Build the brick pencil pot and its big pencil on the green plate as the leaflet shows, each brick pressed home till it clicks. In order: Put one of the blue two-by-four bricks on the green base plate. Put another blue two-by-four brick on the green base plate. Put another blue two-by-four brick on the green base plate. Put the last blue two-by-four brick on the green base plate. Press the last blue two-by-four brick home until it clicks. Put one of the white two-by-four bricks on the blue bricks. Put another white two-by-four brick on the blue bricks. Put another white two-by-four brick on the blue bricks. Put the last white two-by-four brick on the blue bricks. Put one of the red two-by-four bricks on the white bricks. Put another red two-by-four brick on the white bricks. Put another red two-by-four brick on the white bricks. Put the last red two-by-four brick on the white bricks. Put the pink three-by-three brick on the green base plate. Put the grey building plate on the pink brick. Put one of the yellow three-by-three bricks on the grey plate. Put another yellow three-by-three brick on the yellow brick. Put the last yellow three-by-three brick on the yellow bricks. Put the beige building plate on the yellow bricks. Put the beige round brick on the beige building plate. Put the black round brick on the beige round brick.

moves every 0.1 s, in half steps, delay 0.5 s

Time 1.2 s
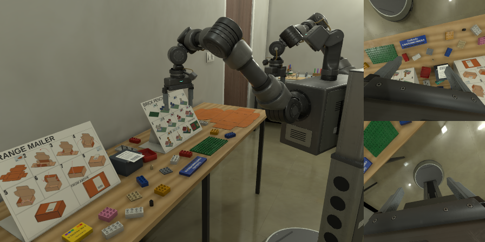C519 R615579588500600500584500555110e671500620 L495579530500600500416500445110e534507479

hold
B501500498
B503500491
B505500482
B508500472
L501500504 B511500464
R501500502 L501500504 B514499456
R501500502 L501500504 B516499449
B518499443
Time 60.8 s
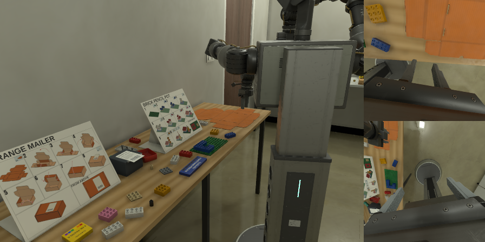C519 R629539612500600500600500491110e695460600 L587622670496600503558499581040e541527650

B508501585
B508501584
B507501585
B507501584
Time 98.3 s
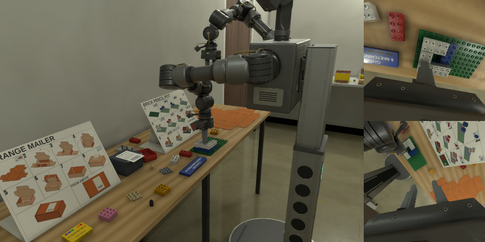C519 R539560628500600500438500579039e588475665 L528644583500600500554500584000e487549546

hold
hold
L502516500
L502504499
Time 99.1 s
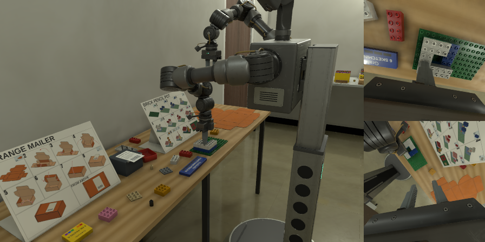C519 R539560627500600500438500579039e588475665 L528645583500600500554500584000e488551546

L500502500
hold
R506496508500504500500 L500492500500504500539
R519488521500510500500 L500476500500510500500
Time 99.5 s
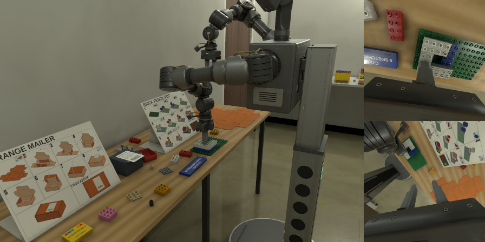C519 R539560628500600500438500579039e588475665 L528645583500600500554500584000e487551546

R538482545500516500500 L496460499500518500500e497454505
R558486566500524500500 L489454493500528500500e494440500
R569494579500528500500 L475462483500536500500
R569502579500528500500e590498545 L460480471500538500500
R557510568500524500500e579496532 L446496462500540500500
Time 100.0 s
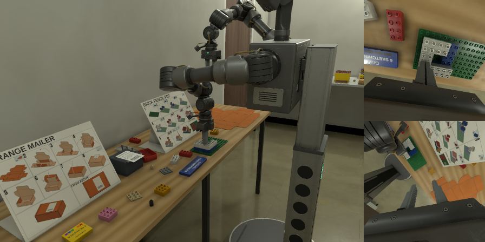C519 R541559629500600500441500581039e590475666 L528643583500600500557500583016e487549546

R542516548500520500500 L443502457500540500500
R524514527500512500500 L443504457500540500500
R511510513500506498500 L444506459500540500500
L444508461500540500500
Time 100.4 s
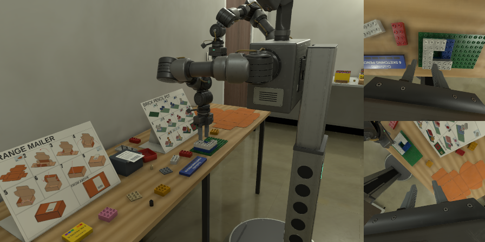C519 R553557644500600500456500590039e605475676 L523636580500600500573500568039e484540542

L444508461500540500500
L444510459500540500500
R500498498 L446510460500540500500
L446512460500542500500
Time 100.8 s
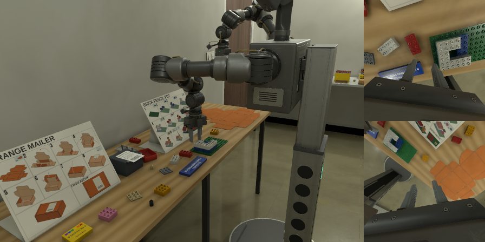C519 R559560651500600500465500594039e613476681 L510637571500600500591500541039e479538530

L446514462500542500500e492494451
L448516462500540500500e494494457
L449518464500536500500
L462520472500532500500
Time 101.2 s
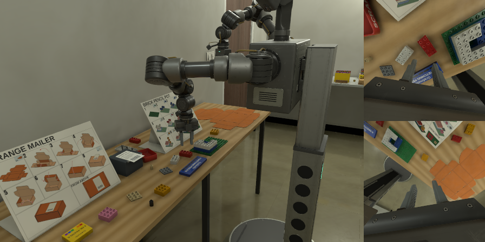C519 R559560651500600500465500594039e613476681 L499639562500600500599500514039e476537518

L479524484500526500500
L493522494500516502500
L500512500
L501504502500502500500
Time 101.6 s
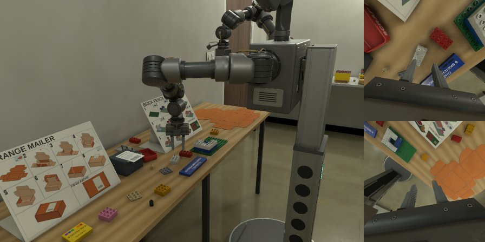C519 R559560651500600500465500594039e613477680 L490642556500600500600500490039e474537508

L502500500
hold
L500502500
L500520500
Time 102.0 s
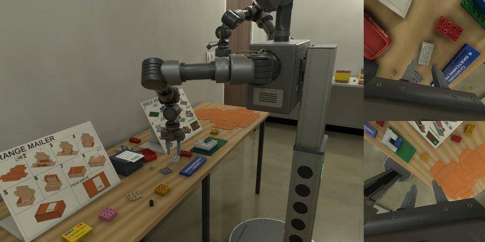C519 R559560651500600500465500594039e613477680 L487646554500600500597500478039e474539507

L501538502
L501546502
L500542502
L500528500e504528501
